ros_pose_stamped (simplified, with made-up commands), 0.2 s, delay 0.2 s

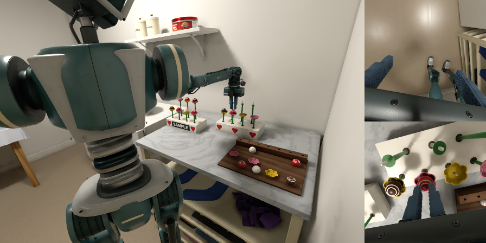R 297 -679 171, -1 1 -100, -89 -46 0, 13. L 473 317 270, 0 0 -100, 0 -100 0, 110. Base. Camera -513 -33 508, 87 -32 -38, -38 -92 -8
right_pose: {position: {x: 0.2970, y: -0.6795, z: 0.1710}, orientation: {x: -0.854, y: 0.520, z: 0.004, w: 0.002}}
right_gripper: {position: 0.0132}
left_pose: {position: {x: 0.4733, y: 0.3172, z: 0.2696}, orientation: {x: 1.000, y: 0.001, z: 0.000, w: 0.000}}
left_gripper: {position: 0.1100}
base: {forward: 0.0000, left: 0.0000, turn_left: 0.000}

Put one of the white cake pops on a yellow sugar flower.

right_pose: {position: {x: 0.2571, y: -0.6687, z: 0.1721}, orientation: {x: -0.866, y: 0.500, z: 0.004, w: 0.001}}
right_gripper: {position: 0.0411}
left_pose: {position: {x: 0.4733, y: 0.3171, z: 0.2690}, orientation: {x: 1.000, y: 0.000, z: 0.000, w: 0.000}}
base: {forward: 0.0000, left: -0.0001, turn_left: 0.000}
